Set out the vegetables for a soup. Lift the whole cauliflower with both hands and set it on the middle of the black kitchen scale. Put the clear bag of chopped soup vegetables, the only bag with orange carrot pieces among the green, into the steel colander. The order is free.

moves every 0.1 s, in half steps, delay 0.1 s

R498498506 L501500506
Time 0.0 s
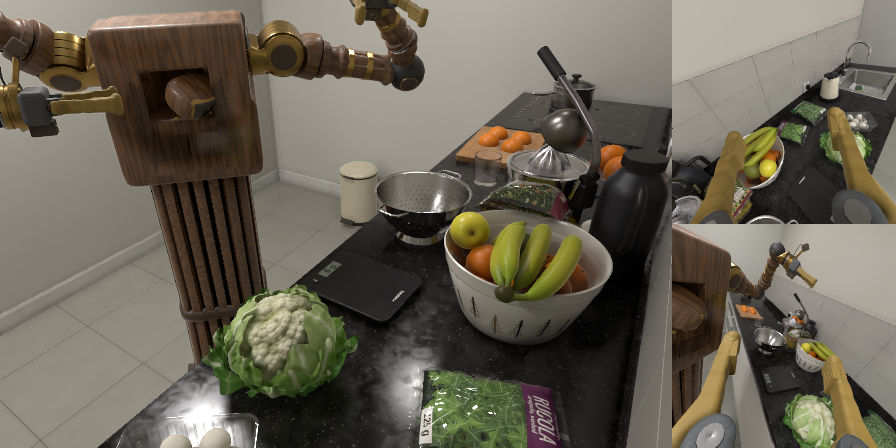C530 R411544434589507545545490411100e316497458 L524521462522529407404491474100e542562556

L502500507502500501500
L510506507503502500500
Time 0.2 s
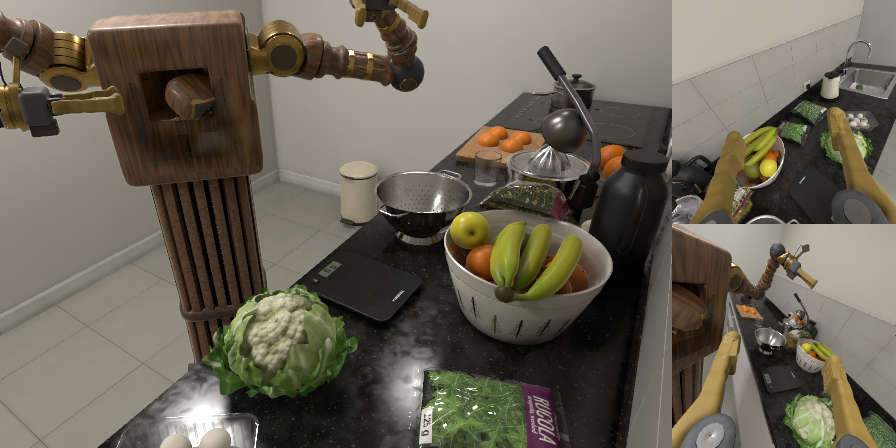C530 R411544434589507545545491411100e316497458 L525521462522530407404491474100e542562556

L522522507510504497500e500486513
L540538507516504495500e498488526
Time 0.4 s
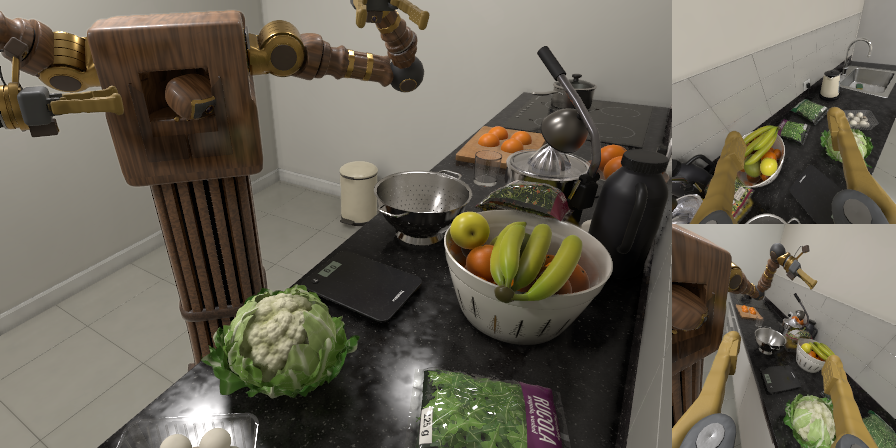C530 R411544434589507545545491411100e316497458 L526523462522531407404492475100e542563557

L558556509523506492500e494486541
L574574511530508490500e492488541
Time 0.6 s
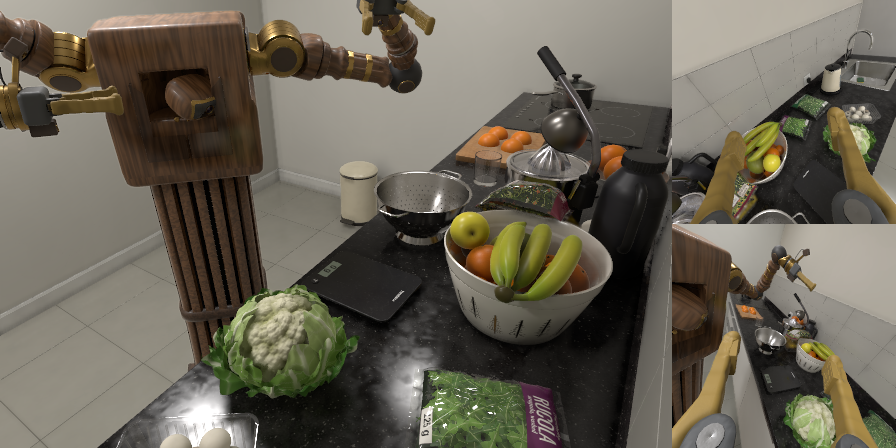C530 R411544434589507545545491411100e316497458 L530527462521536409403495476100e541564560

L586588512534510488500
L595598514540510487500
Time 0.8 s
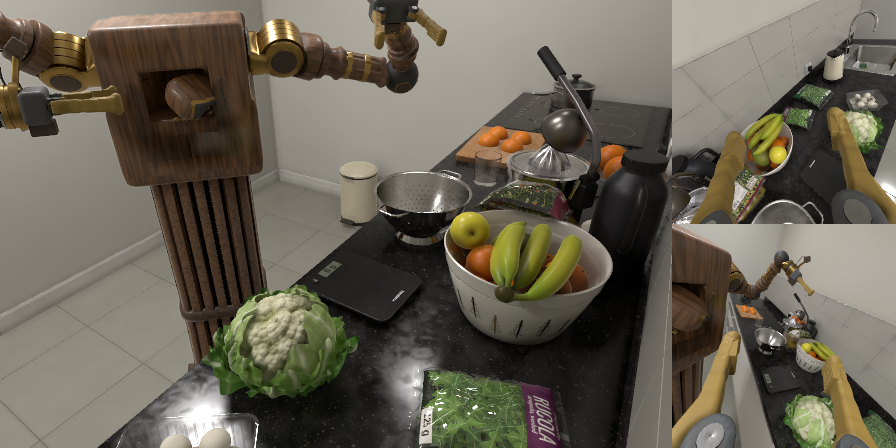C530 R411544434589507545545491411100e316497458 L537534463520544412402501478100e539565564

L599602515540510487500
L600604513541510486500
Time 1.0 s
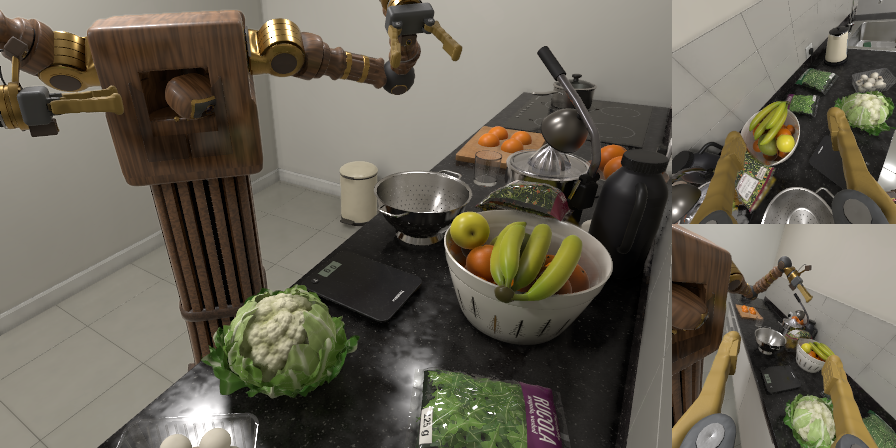C530 R411544434589507545545491411100e316497458 L545542464519553417402506482100e538566567

L600604513541510486500
L600602513541510486500
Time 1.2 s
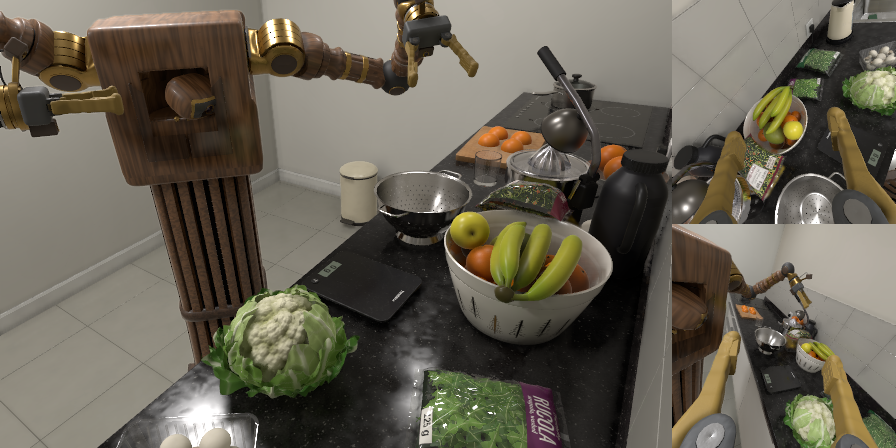C530 R411544434589507545545491411100e316497458 L553551464519561423402512486100e537566568

L602602514542510487500
L602602514542510487500
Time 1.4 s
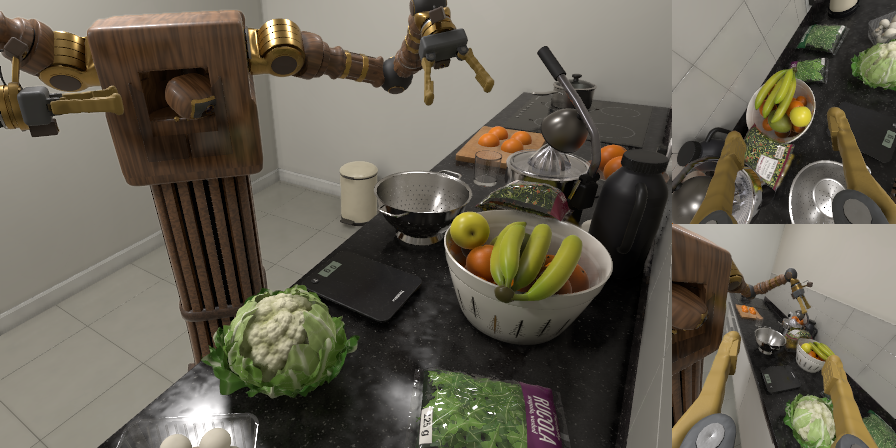C530 R411544434589507545545491411100e316497458 L563562465519571432402518492100e538565568

L602602514544510485500
L600602513542510484500
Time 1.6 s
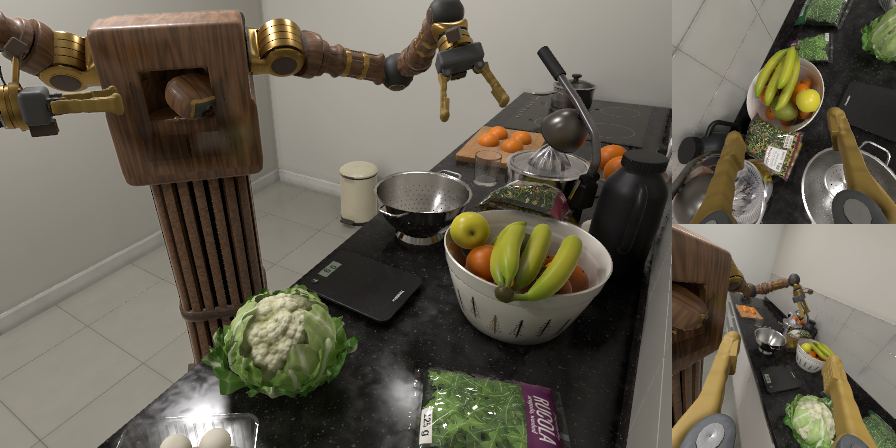C530 R411544434589507545545491411100e316497458 L570568466519576438402521496100e539563567

L598600513541510486500
L596596512539510484500
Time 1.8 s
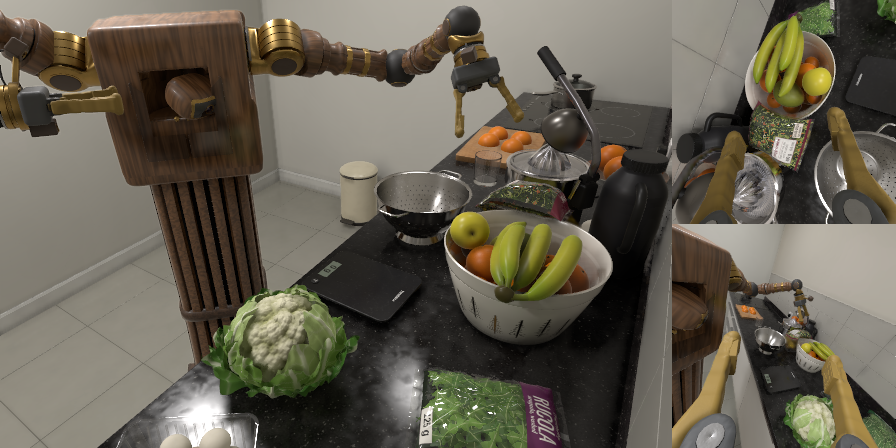C530 R411544434589507545545491411100e316497458 L578577466521582447403525502100e540559566

L588586513535510486500
L576574512531508488500
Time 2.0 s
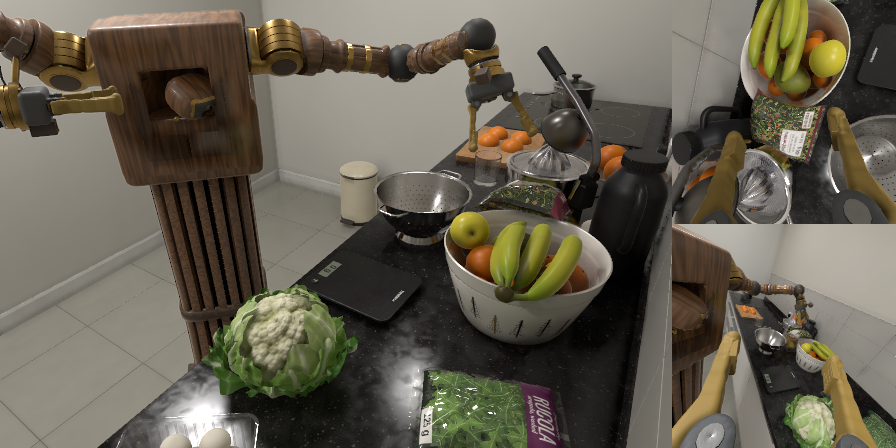C530 R411544434589507545545491411100e316497458 L586585467522587456404528508100e542556563

L557556510524506491500
L538538509518504493500
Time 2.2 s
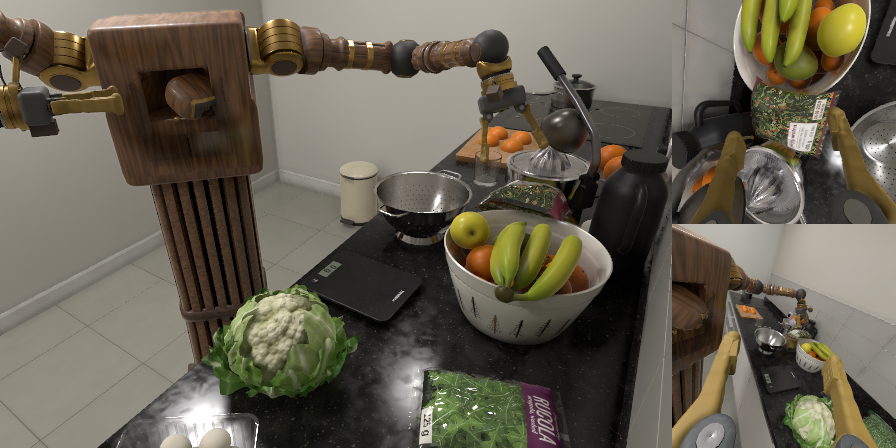C530 R411544434589507545545491411100e316497458 L591591468523590463405530512100e543553560

L522520507
hold
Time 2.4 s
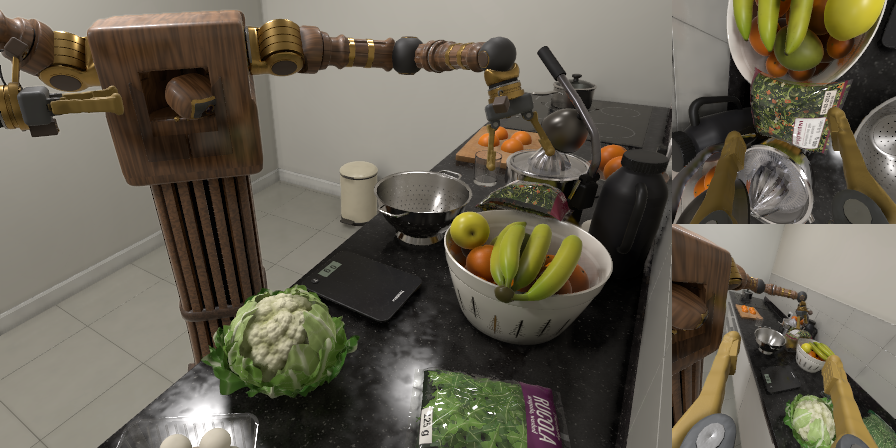C530 R411544434589507545545491411100e316497458 L594593468525591466406531514100e544551558

hold
L498498503
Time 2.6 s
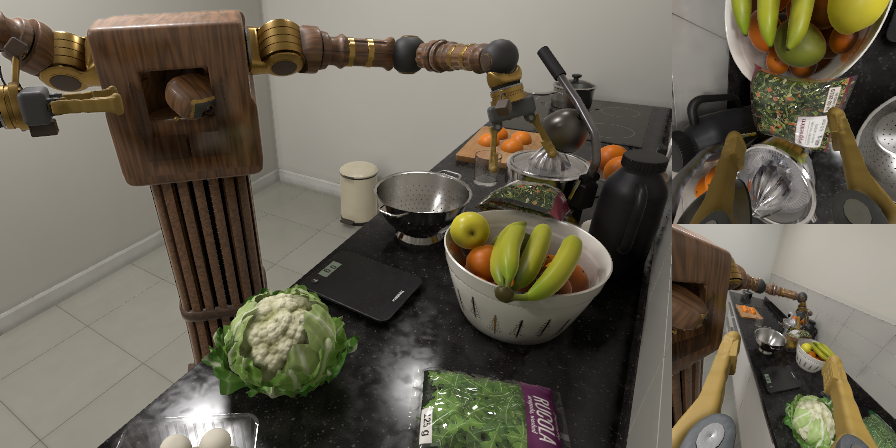C530 R411544434589507545545491411100e316497458 L595593469525591466406531514100e544551558

hold
hold
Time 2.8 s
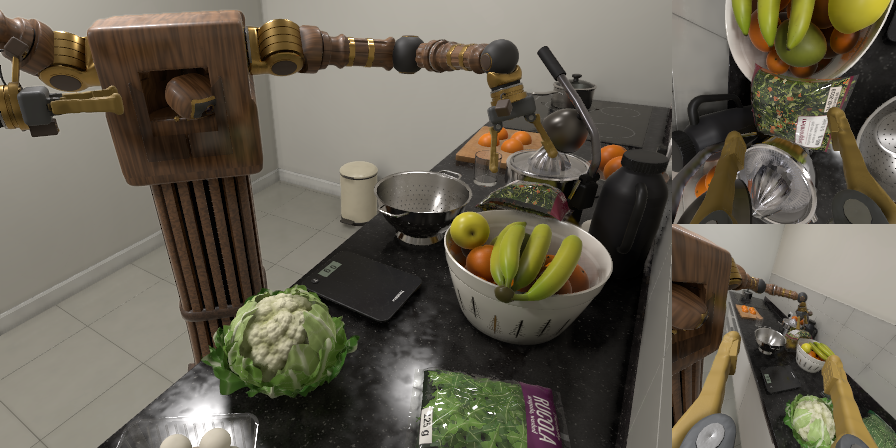C530 R411544434589507545545491411100e316497458 L595593468525591466406531514100e544551558

hold
hold
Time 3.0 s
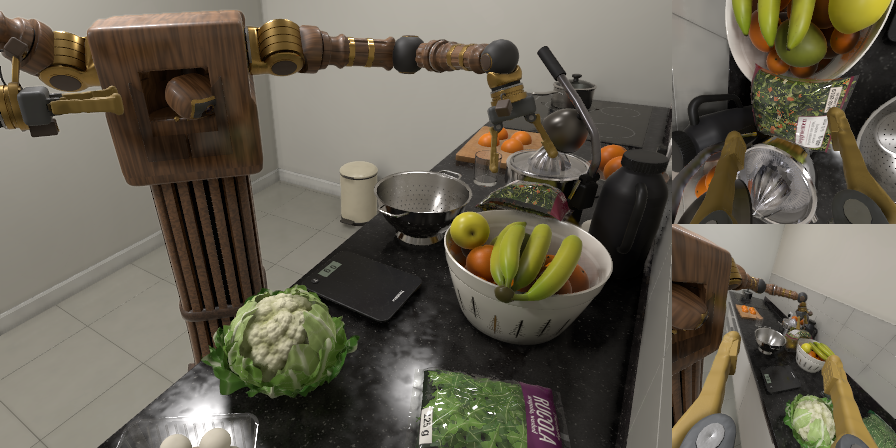C530 R411544434589507545545491411100e316497458 L595593468525591466406531514100e544551558

L494496505
hold
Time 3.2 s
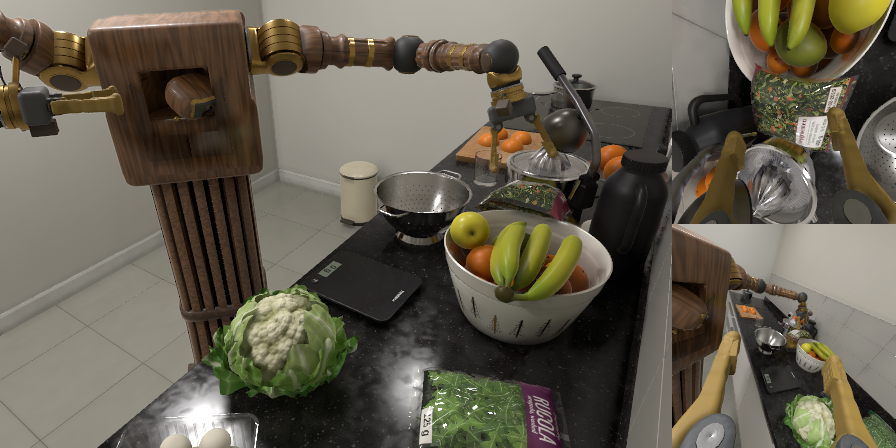C530 R411544434589507545545491411100e316497458 L595593468525591466406531514100e544551558

hold
hold
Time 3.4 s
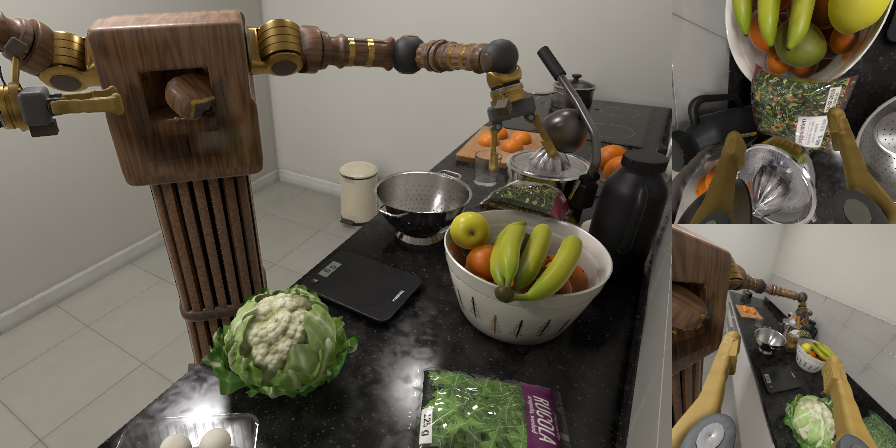C530 R411544434589507545545491411100e316497458 L594593468525591466406531514100e544551558

L495500504
L496506502
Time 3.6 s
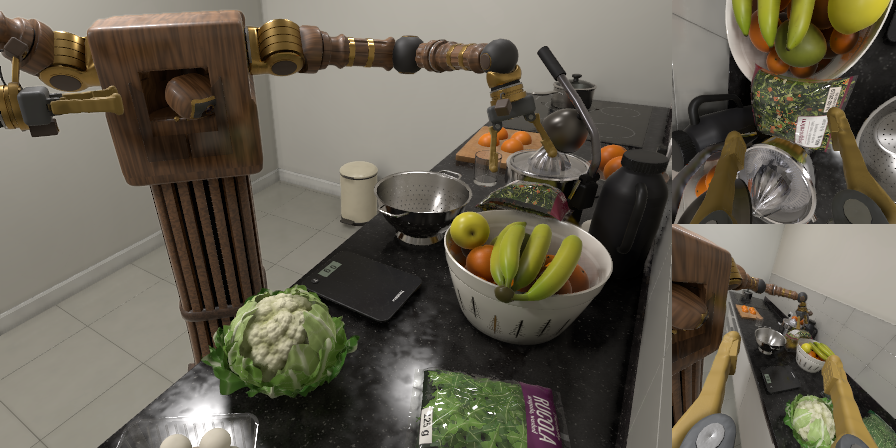C530 R411544434589507545545491411100e316497458 L594593468525591466406531514100e544551558

L496514502
L498530499
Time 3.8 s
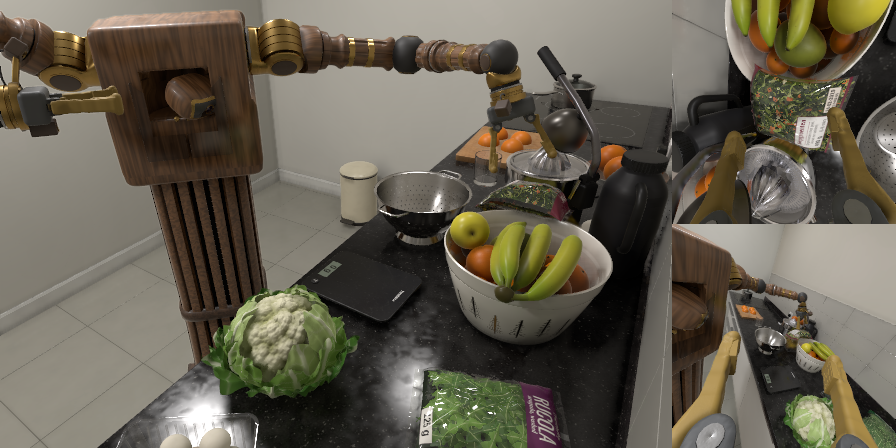C530 R411544434589507545545491411100e316497458 L594594468525591466406531514100e544551558

L501544498
L502558497
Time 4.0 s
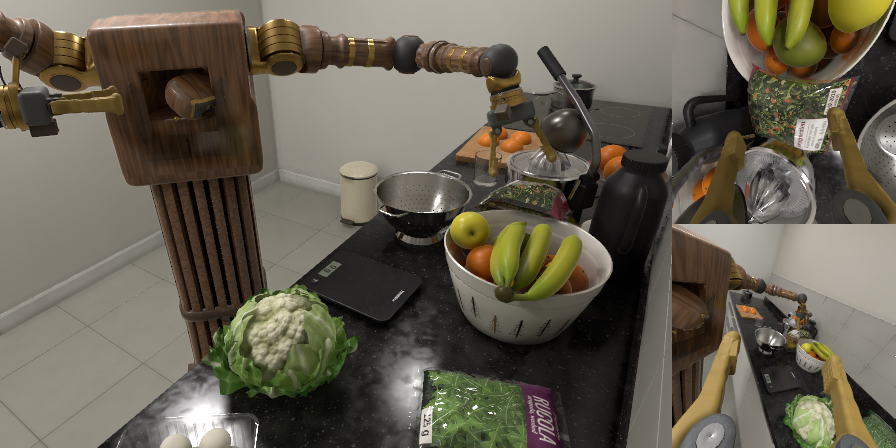C530 R411544434589507545545491411100e316497458 L595597468525591466406531514100e544551557

L502564497
L502564497
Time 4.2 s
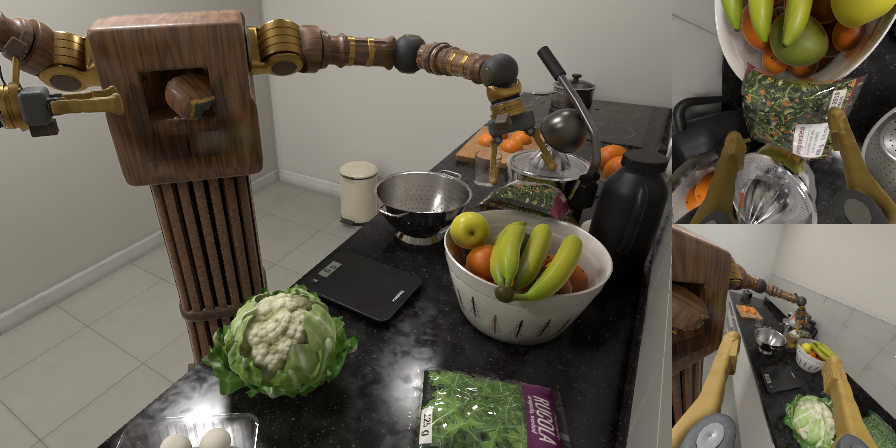C530 R411544434589507545545491411100e316497458 L595603467525591466406531514100e544550557

L502558497
L501550498
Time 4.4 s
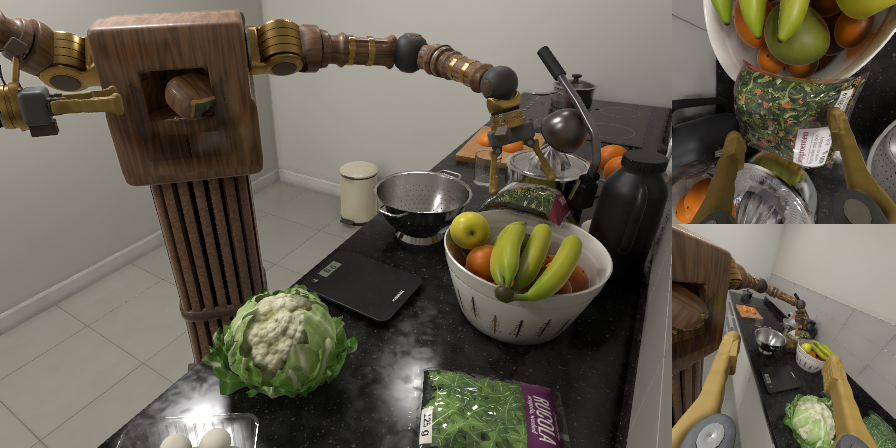C530 R411544434589507545545491411100e316497458 L596608466525591466406531514100e545549555

L500542500
L499532502
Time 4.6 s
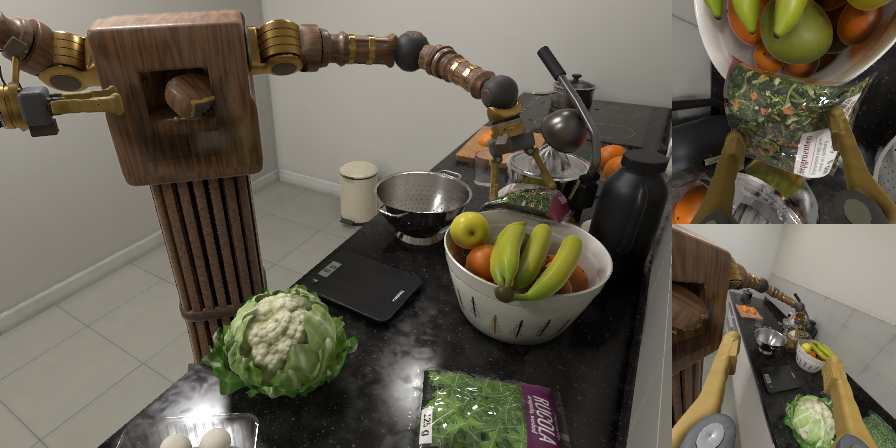C530 R411544434589507545545491411100e316497458 L596612465525591466406531514100e545548554

L499524504
L498516506
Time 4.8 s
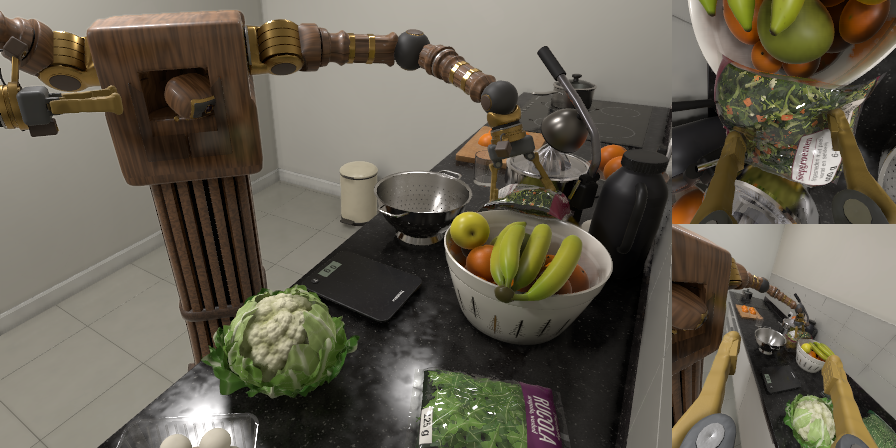C530 R411544435589507545545490411100e316497458 L596613465525590466406531514100e545547553

L498512506502500501490
L495510506502500501490
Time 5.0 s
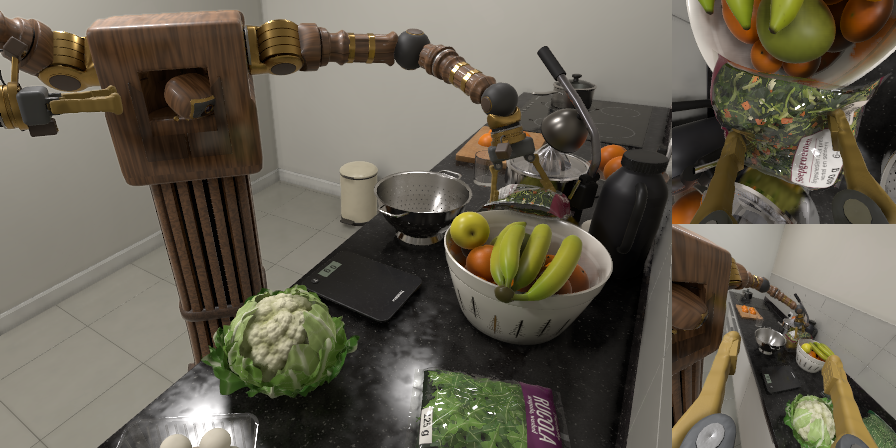C530 R411544435589507545545490411100e316497458 L597614465525590466406531514096e545547552

L495508506502500501490
L495508506502500501490
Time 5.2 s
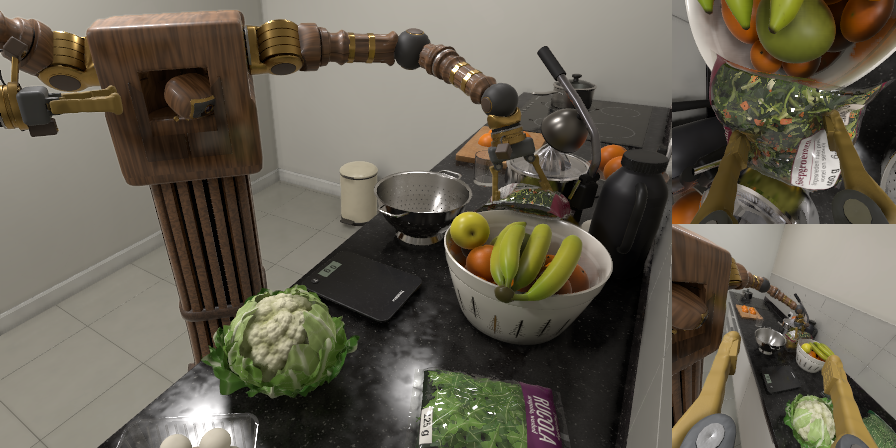C530 R411544435589507545545490411100e316497458 L597614465525591466406531514089e545547552

R503500502 L497508508502500501490
L497508508502500501490
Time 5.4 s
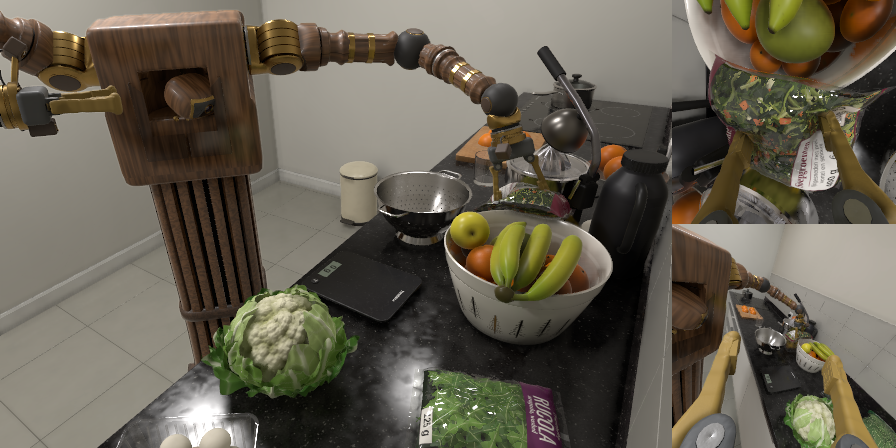C530 R411544435589507545545490411100e316497458 L596614465525591466406531514080e545547552

L498508506500500500490
L498508506500500500490
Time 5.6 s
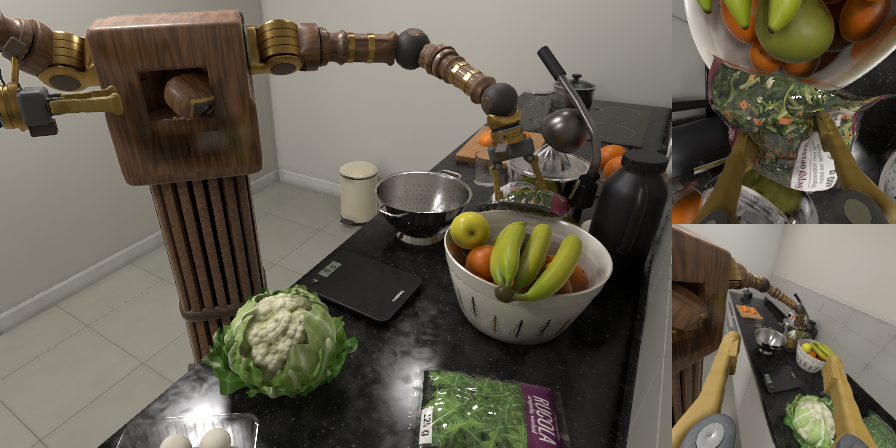C530 R411544435589507545545490411100e316497458 L596614465525591466406531514071e545547552

L498508506500500500490
L498508506502500501490
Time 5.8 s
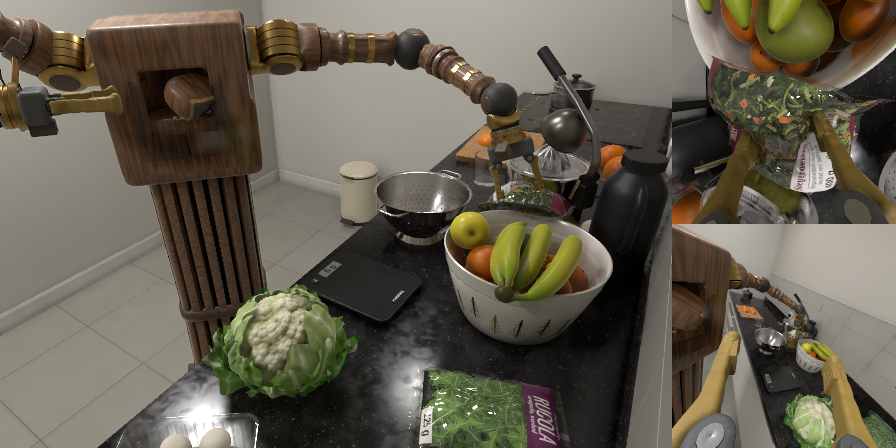C530 R411544435589507545545490411100e316497458 L596614465525591466406531514060e545547553

L498510506502500501490
L499510504502500501490
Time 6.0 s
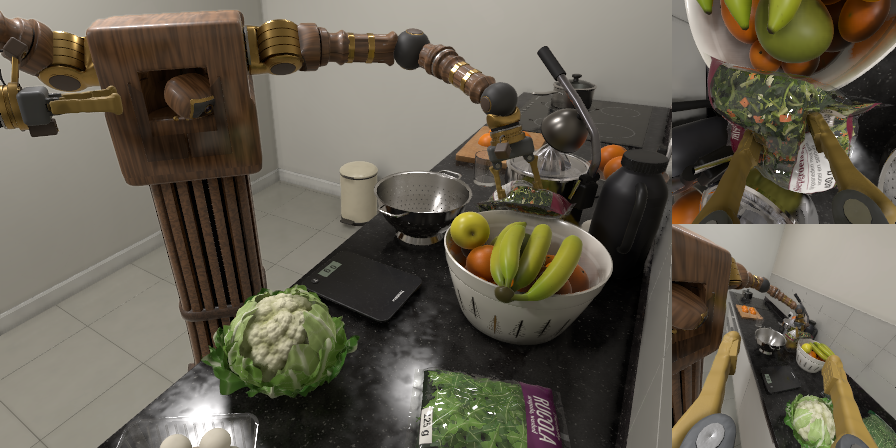C530 R411544435589507545545490411100e316497458 L596613465525591466406531514055e545547552

L498510506500500500490
L498510506500500500490
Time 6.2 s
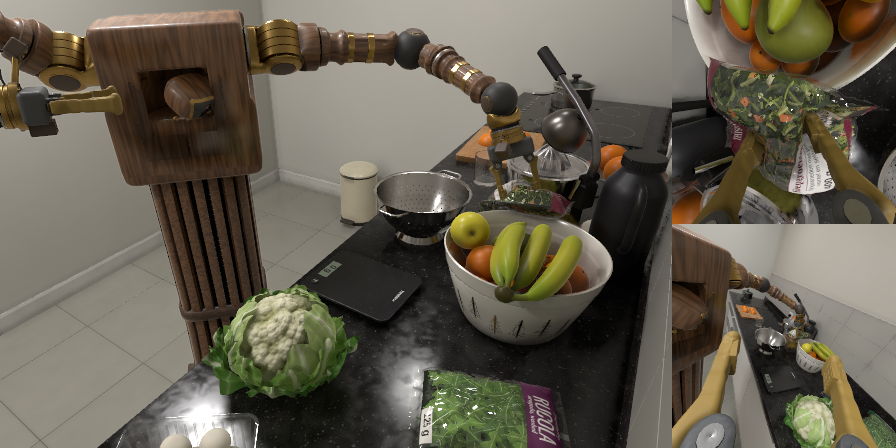C530 R411544435589507545545490411100e316497458 L596613465525591466406531514047e545547552

L498510506500500500490
L501512506502500501490
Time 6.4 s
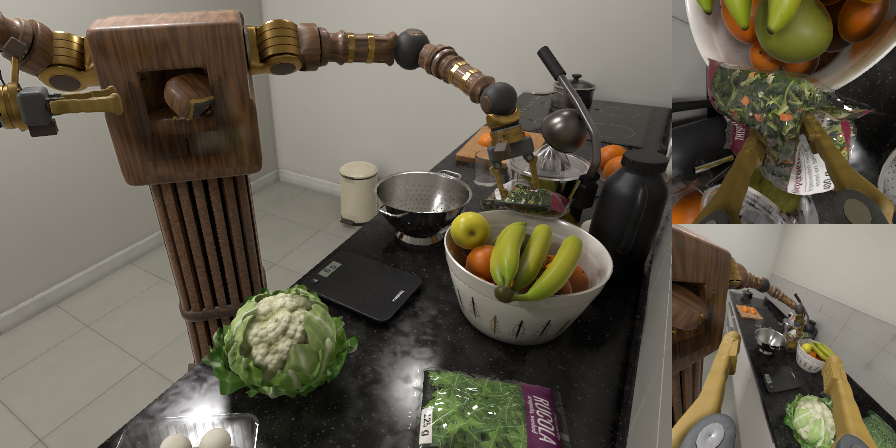C530 R411544435589507545545490411100e316497458 L596613465525591466406532514040e545547553

L501512506502500501490
L501512506502500501490
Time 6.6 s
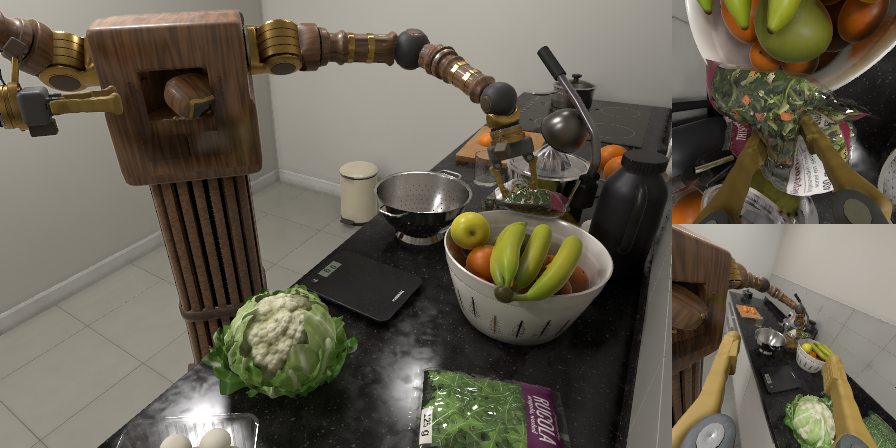C530 R411544435589507545545490411100e316497458 L596613465525591466406532514033e545547552

L498512506502500501490
L498512506502500501490
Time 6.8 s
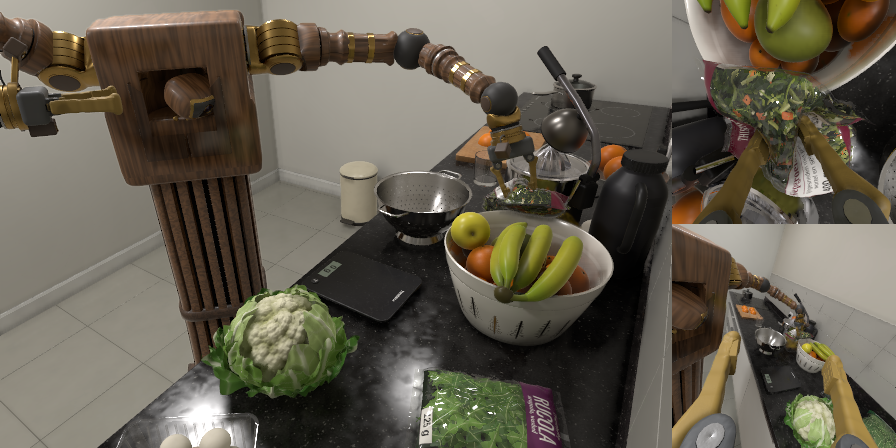C530 R411544435589507545545490411100e316497458 L596613465525591466406532515027e545547552

L498512506502500501490
L498512506500500500490
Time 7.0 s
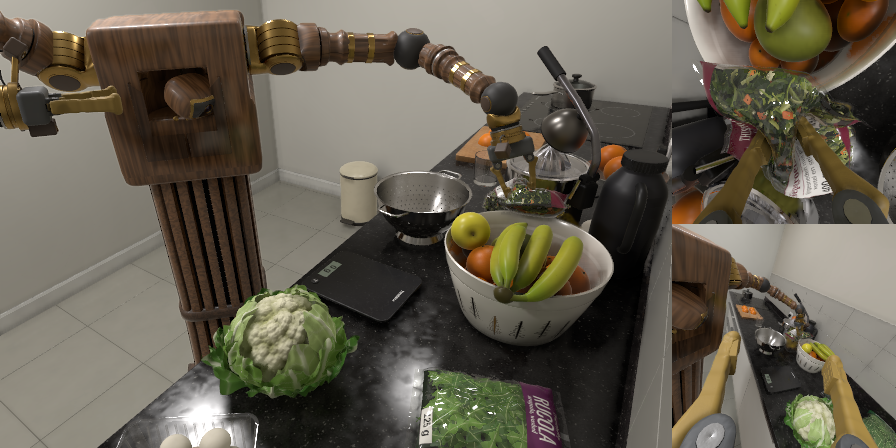C530 R411544435589507545545490411100e316497458 L596613465525591466406532515021e545547552

L498512506500500500490
L500512507500500503492
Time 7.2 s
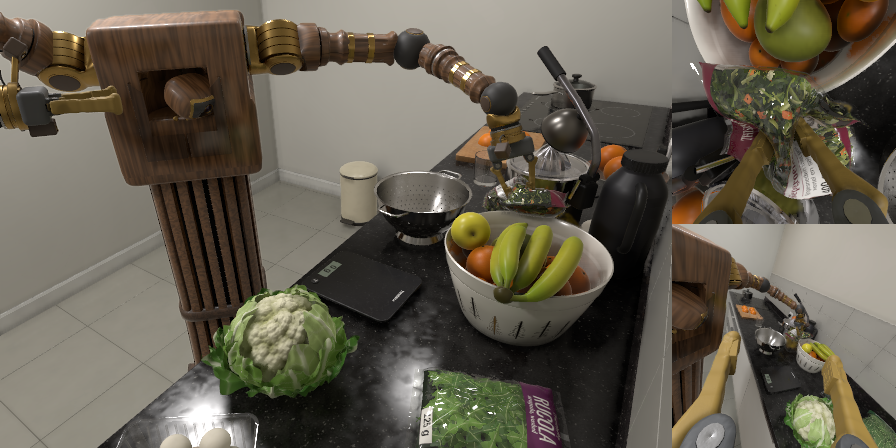C530 R411544435589507545545490411100e316497458 L596613465526590466406532514016e545547553

L500512507
hold
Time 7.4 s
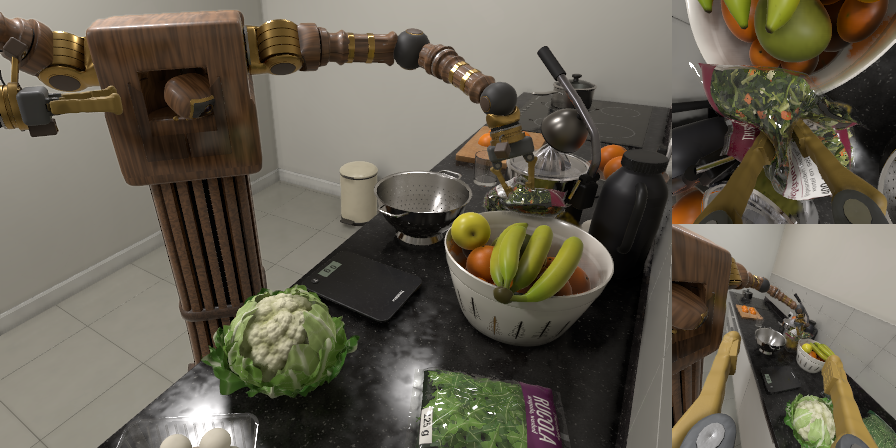C530 R411544435589507545545490411100e316497458 L596613465525590466406531514012e545547552

L497514508502500501500
hold
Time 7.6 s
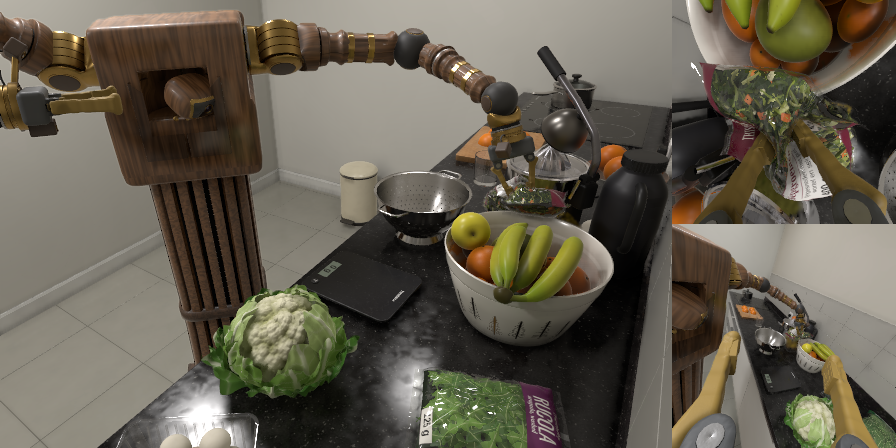C530 R411544435589507545545490411100e316497458 L596613465525591466406531514012e545547552

L498514509
hold
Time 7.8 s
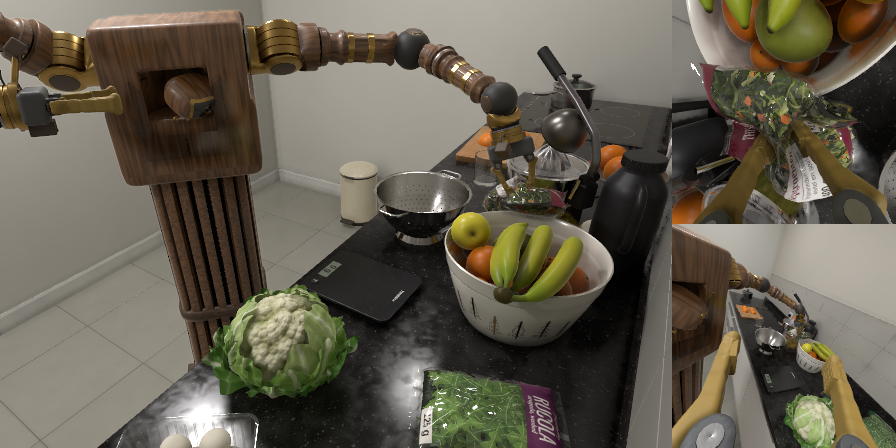C530 R411544435589507545545490411100e316497458 L596613465525590466406532514012e545547552

hold
hold
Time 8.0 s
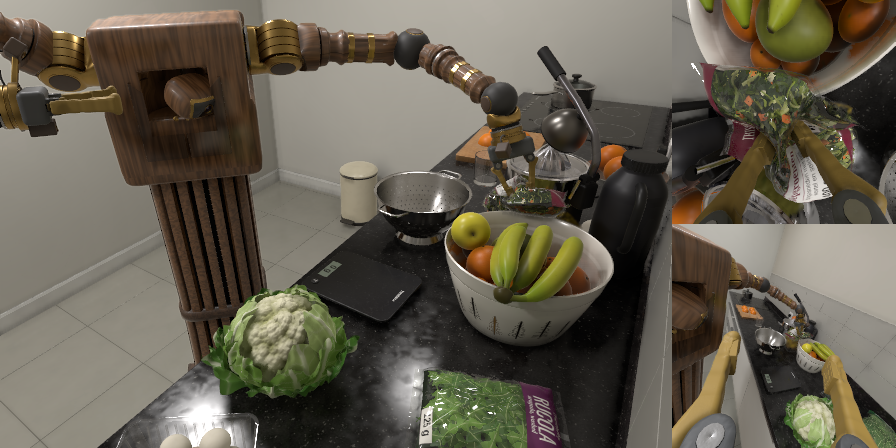C530 R411544435589507545545490411100e316497458 L596613465525590466406532514012e545547552

hold
hold
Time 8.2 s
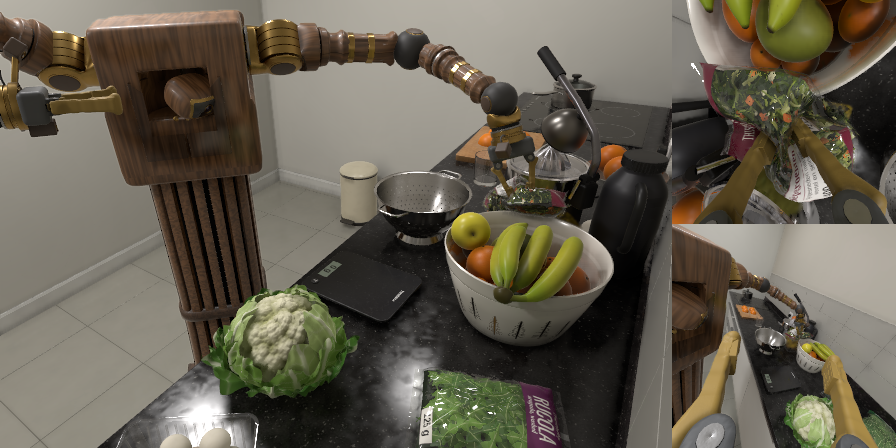C530 R411544435589507545545490411100e316497458 L596613465526590466406532514012e545547552

L497508508
L494500508
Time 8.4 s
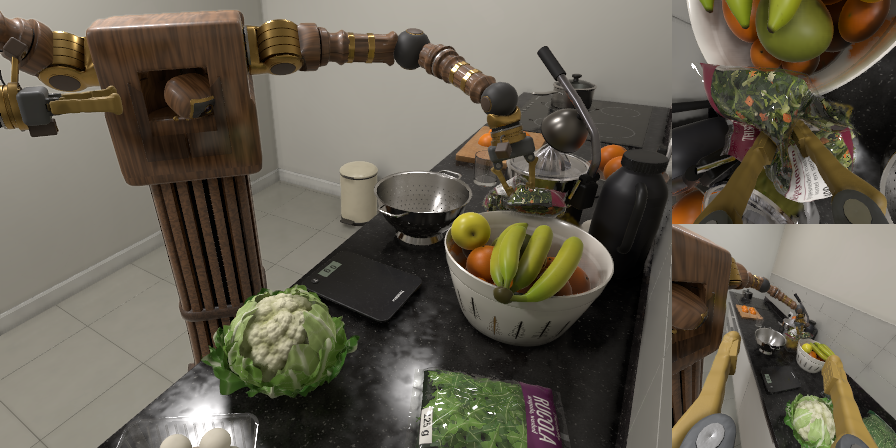C530 R411544435589507545545490411100e316497458 L597613465526590466406532514012e545547552

L491486506
L490472503
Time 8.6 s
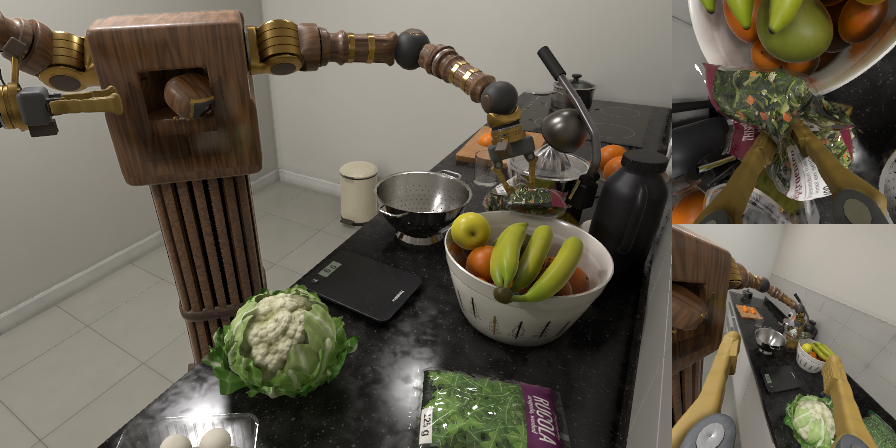C530 R411544435589507545545490411100e316497458 L596612465525590466406532514012e545547553

L487450500
L487430498
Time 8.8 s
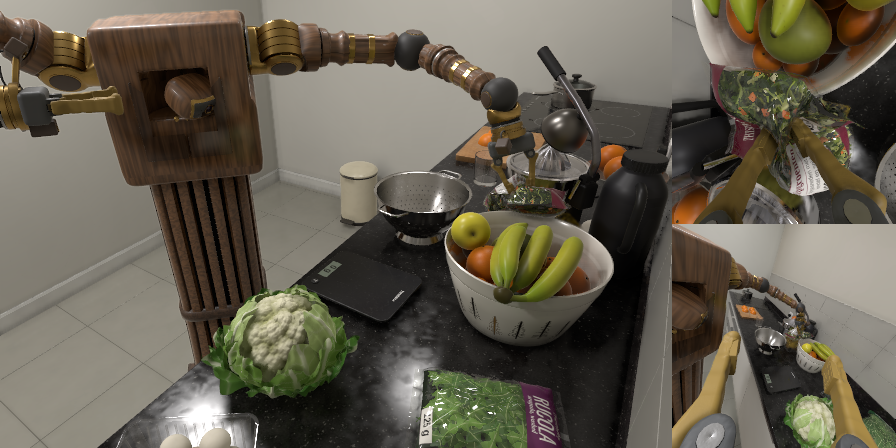C530 R411544434589507545545491411100e316497458 L596609465525591466406531514011e545548553

L485412496
L485398496
